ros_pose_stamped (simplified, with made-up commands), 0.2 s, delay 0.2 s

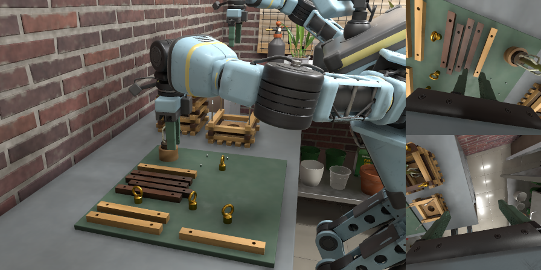R 534 -284 287, 0 0 -100, 0 -100 0, 110. L 543 356 115, -1 -1 -100, 11 -99 0, 26. Base. Camera 253 1067 433, 27 -89 -36, -96 -29 0
right_pose: {position: {x: 0.5338, y: -0.2837, z: 0.2866}, orientation: {x: -1.000, y: 0.000, z: 0.000, w: 0.000}}
right_gripper: {position: 0.1100}
left_pose: {position: {x: 0.5431, y: 0.3560, z: 0.1147}, orientation: {x: 0.999, y: 0.054, z: -0.003, w: 0.002}}
left_gripper: {position: 0.0259}
base: {forward: 0.0000, left: 0.0000, turn_left: 0.000}

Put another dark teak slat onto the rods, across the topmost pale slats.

right_pose: {position: {x: 0.5336, y: -0.2838, z: 0.2867}, orientation: {x: -1.000, y: 0.000, z: 0.000, w: 0.000}}
left_pose: {position: {x: 0.5565, y: 0.3684, z: 0.0789}, orientation: {x: 1.000, y: 0.010, z: 0.002, w: 0.000}}
left_gripper: {position: 0.0253}
